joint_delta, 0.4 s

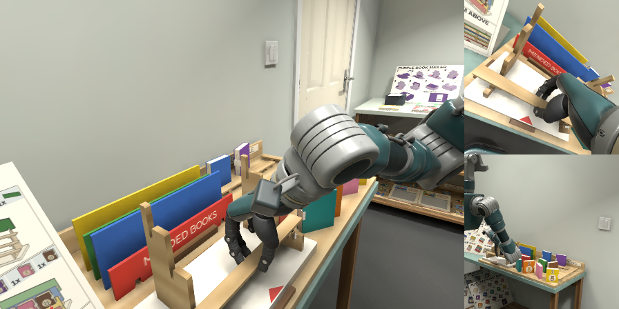R joints 26 14 -67 114 -5 -98 70, 405 74 82, -2 2 -100, 100 -6 -2, 21, tips 14 28 125, 24 64 126, 6 65 125, -10 42 56, -22 42 50. Torso joints 787. Base. Camera 219 344 373, 59 -74 -34, -79 -61 -5

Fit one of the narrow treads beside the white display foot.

R494506503501502514504486t503512496i498492497m500495498r499501499l500500500 B500500500
